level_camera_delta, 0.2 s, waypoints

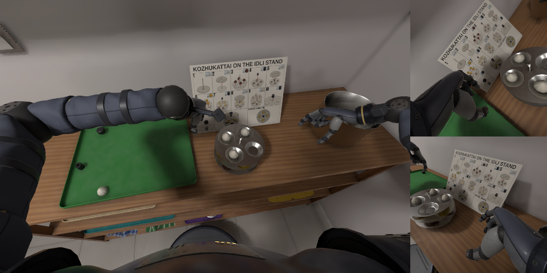R 393 489 365, -45 87 -22, -44 0 90, 52, tips 15 1 124, 15 92 126, 6 44 74, -9 40 66, -21 39 60. L -23 446 363, 0 100 1, -31 1 -95, 31, tips 15 -15 124, 15 -78 125, 6 -44 74, -10 -40 66, -22 -40 59. Base. Head -3 55. Camera 641, 0 82 57, 100 0 0

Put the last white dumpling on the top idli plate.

R501499500500501499501t499500500i500500500m500500500r500500500l500500500 L454514486500511501500t500500500i500501500m500500500r500500499l501501501 B500500500 E497499
